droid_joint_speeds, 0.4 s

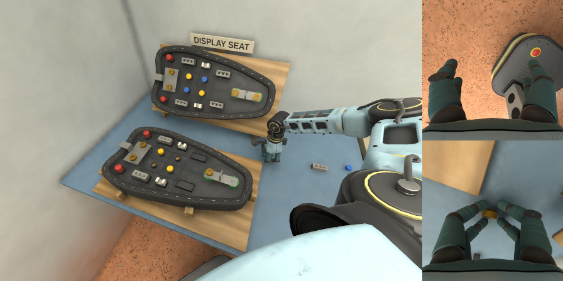R joints 70 76 -108 87 -98 56 -139, 385 -486 798, -4 -7 -100, 90 -43 0, 16, tips 18 -16 131, 19 16 130, -19 16 131, -19 -16 131. L joints -21 28 -41 51 -163 18 -30, 64 318 485, 0 0 -100, 48 -88 0, 112, tips 19 66 131, 19 -66 131, -19 -66 131, -19 66 131. Torso joints 756. Base. Head -29 50. Camera 119 -38 1451, 56 -31 -77, -48 -88 0

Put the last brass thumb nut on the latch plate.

[0.08, 0.10, 0.05, 0.13, -0.02, 0.13, 0.01, 0.65, 0.000, -0.027, 0.000, 0.000, 0.028, 0.002, 0.000, 0.027, -0.001, 0.000, -0.025, 0.000, 0.00, 0.00, 0.00, 0.00, 0.00, 0.00, 0.00, 0.00, 0.000, 0.000, 0.000, 0.000, 0.000, 0.000, 0.000, 0.000, 0.000, 0.000, 0.000, 0.000, 0.000, 0.000, 0.000, 0.000, 0.00, 0.00]
